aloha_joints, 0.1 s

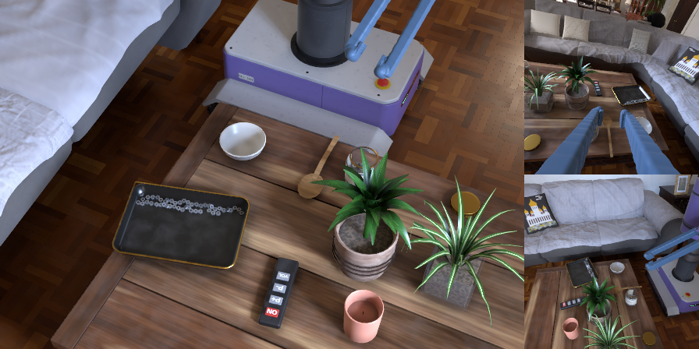R joints 31 63 136 -118 56 14, 303 -517 287, -23 -72 -65, -97 20 12, 47. Torso joints 191. Camera 649 -1712 1427, -28 56 -78, 90 43 -2
[0.542, 1.105, 2.379, -2.052, 0.985, 0.248, 0.25, 0.191]

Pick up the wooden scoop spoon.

[0.633, 1.162, 2.387, -2.237, 1.018, 0.319, 0.21, 0.191]
